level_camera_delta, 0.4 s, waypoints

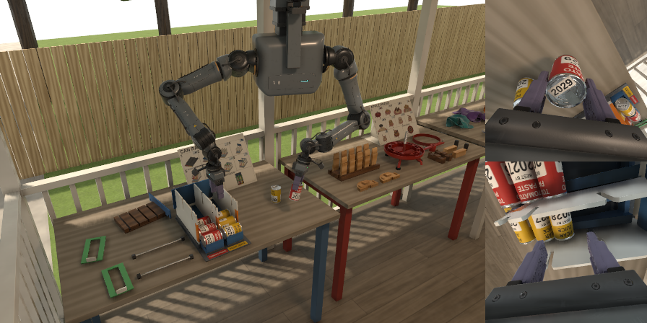R -150 870 1434, 5 100 0, -49 2 87, 62. L 237 912 1544, -24 96 -15, -38 -24 -89, 54. Base. Camera 1872, -2 44 90, 100 4 0

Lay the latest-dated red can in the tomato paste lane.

R552437507504503454512 L401433461483500524488 B500500500
